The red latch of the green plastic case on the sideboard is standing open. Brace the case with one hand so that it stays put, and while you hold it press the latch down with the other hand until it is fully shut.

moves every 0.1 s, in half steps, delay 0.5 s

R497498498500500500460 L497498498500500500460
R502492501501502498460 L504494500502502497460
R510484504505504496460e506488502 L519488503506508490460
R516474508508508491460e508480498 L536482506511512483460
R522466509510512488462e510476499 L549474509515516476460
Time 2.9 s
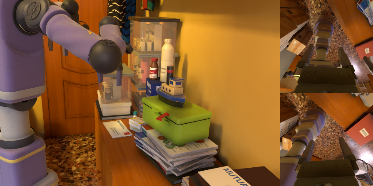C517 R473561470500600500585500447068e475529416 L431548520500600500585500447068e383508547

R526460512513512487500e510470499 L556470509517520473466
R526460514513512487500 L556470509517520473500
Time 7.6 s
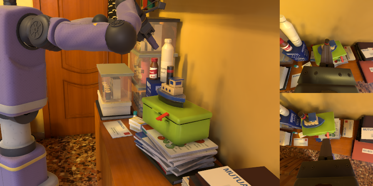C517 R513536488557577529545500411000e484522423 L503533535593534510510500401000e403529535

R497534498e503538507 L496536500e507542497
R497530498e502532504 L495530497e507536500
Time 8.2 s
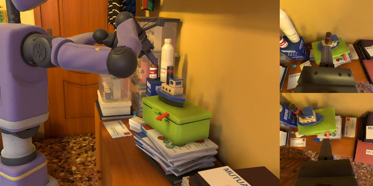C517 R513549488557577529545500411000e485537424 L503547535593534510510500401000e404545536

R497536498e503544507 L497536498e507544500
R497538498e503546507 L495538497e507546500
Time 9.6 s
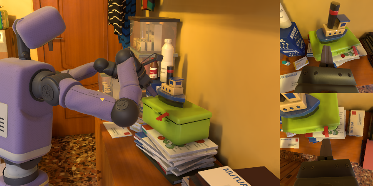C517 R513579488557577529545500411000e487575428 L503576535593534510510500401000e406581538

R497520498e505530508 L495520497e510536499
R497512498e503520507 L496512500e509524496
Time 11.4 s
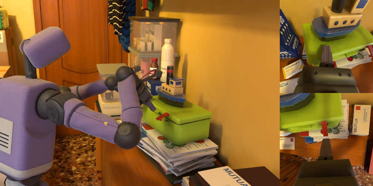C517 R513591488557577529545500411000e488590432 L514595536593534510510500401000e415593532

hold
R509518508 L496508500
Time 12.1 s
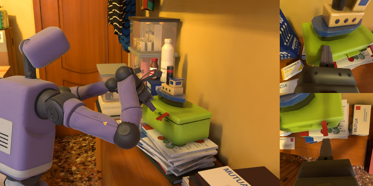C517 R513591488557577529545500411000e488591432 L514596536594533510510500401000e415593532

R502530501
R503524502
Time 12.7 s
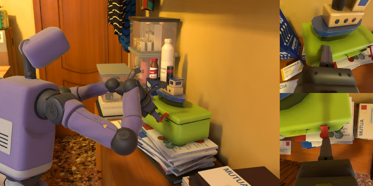C517 R519604492558576529545500411000e486597430 L514596536594533510510500401000e415593532

R505506503
R503504502
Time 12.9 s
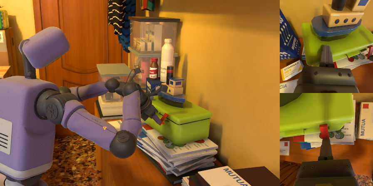C517 R519607492558576529545500411000e485598430 L514596536594533510510500401000e415593532

hold
hold
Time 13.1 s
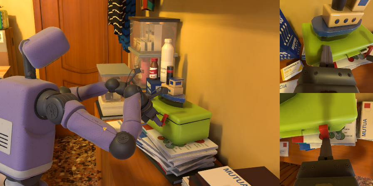C517 R520609493558577529545500411000e485598430 L514596536594533510510500401000e415593532

hold
R485492493 L496506500
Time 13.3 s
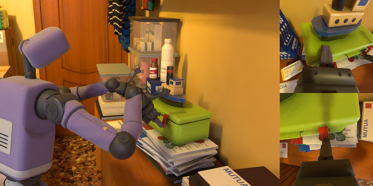C517 R522611493557577529545500411000e485598430 L514596536594533510510500401000e415593532

R474484486500500500540 L494502498
R462472478500500500540 L489486498
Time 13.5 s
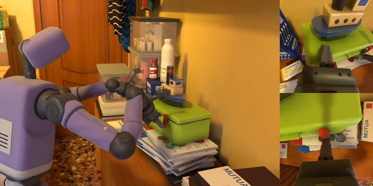C517 R522611494558576529545500411000e485598430 L514596536594533510510500401000e415593532

R454464471500500500540 L481470497
R455460467500500500540e496490491 L458458495
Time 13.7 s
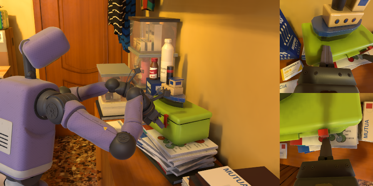C517 R522611494558576529545500411000e485598430 L514596536594533510510500401000e415593532

R458458466500500500540e499478483 L437458491500500500540
R463462469500500500531e500476486 L424466490500500500540
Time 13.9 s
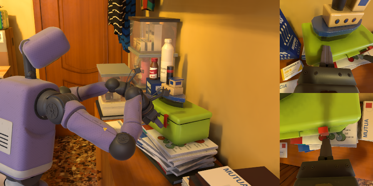C517 R520610492558576529545500411000e485599430 L514596536594533510510500401000e415593532

R472470473e499480490 L421476490500500500540
R481478481e500484496 L427484492500502500540
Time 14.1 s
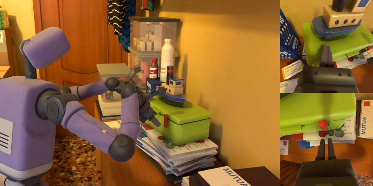C517 R515606490558576529545500411022e484601429 L513593536593534510510500401000e414593533

R489484488e501484498 L439488492500502500540
R493490493e500486496 L455494493500500500537
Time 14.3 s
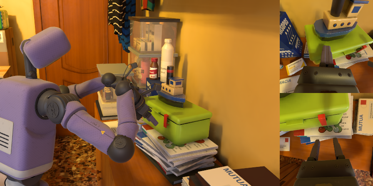C517 R510601486558576530545500411051e484599427 L506588535593534510511500401000e410594537

L471496494
R497498498 L485498498
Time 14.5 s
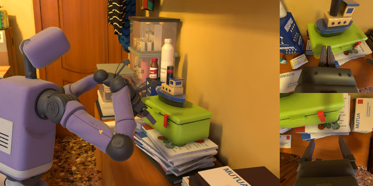C517 R507598483558576530545500411068e483597426 L498585535594534510511500401016e405596542

hold
hold
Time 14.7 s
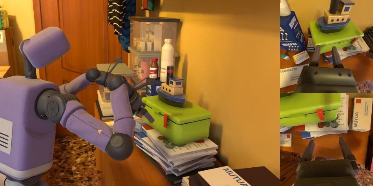C517 R506596482557576529545500411068e483596426 L491584534594534510510500401045e401598545

hold
hold
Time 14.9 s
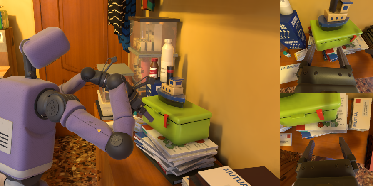C517 R506596482557576529545500411068e483595425 L488584533594534510510500401068e400599546

hold
L500498500
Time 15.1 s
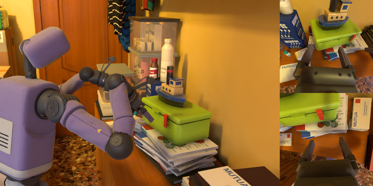C517 R506596482557576529545500411068e483595425 L487584533594534510510500401068e399599546

hold
hold
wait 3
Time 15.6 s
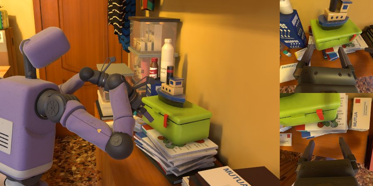C517 R506596482557576529545500411068e483595425 L488584534594534510510500401068e400599546

hold
hold
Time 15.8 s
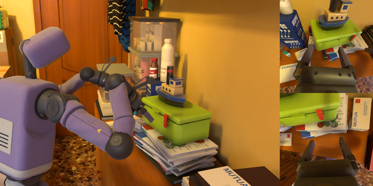C517 R506596482557576529545500411068e483595425 L488584534594534510510500401068e400598546

hold
hold
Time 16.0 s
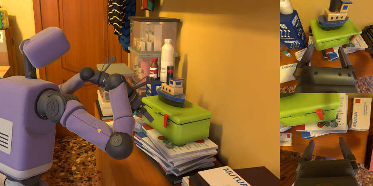C517 R506596482557576529545500411068e483595425 L488584534594534510510500401068e400598546

hold
hold
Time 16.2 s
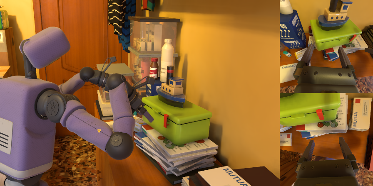C517 R506596482557576529545500411068e483595425 L488584534594534510510500401068e400599546

hold
hold
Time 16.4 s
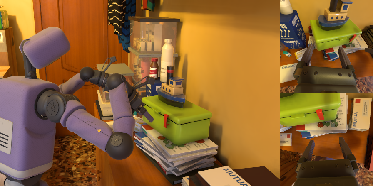C517 R506596482557576529545500411068e483595425 L488584534594534510510500401068e400599546

done
